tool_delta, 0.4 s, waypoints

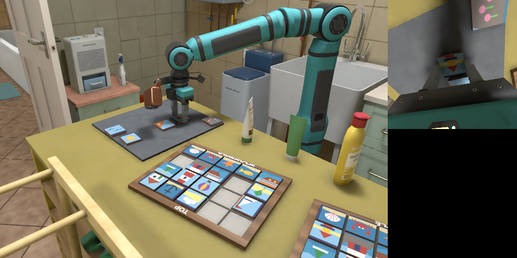R -48 480 999, 0 100 0, 60 -1 -80, 54. Camera 507, 0 47 88, 100 -1 0

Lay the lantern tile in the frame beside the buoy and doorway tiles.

R477536466499500494492
